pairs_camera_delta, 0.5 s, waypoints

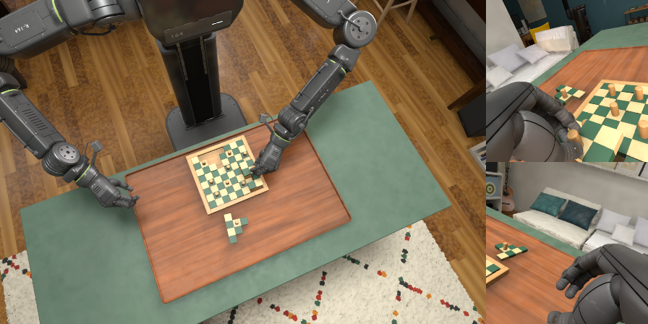R -319 92 865, 45 20 87, 52 74 -43, 22, tips 12 22 104, 20 57 105, 5 57 105, -8 34 55, -18 33 50. L 39 17 981, -45 38 81, 19 -84 50, 7, tips 12 -30 104, 20 -50 106, 6 -48 106, -8 -34 53, -18 -33 49. Base. Camera 1008, 3 -33 -94

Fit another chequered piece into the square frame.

R: position x=+0 y=+0 z=+0 grip=-1 thumb thumb_x=+0 thumb_y=+0 thumb_z=+0 index index_x=+0 index_y=+0 index_z=+0 middle middle_x=+0 middle_y=+0 middle_z=+0 ring ring_x=+0 ring_y=+0 ring_z=+0 little little_x=+0 little_y=+0 little_z=-1 | L: position x=+1 y=+8 z=+22 rotation rx=+0.1 ry=+2.4 rz=-2.0 grip=-7 thumb thumb_x=+1 thumb_y=-4 thumb_z=-1 index index_x=+0 index_y=+3 index_z=+0 middle middle_x=+0 middle_y=+1 middle_z=+0 ring ring_x=+0 ring_y=+0 ring_z=+0 little little_x=+1 little_y=+0 little_z=+1 | base forward=+0 left=+0 turn_left=+0.0
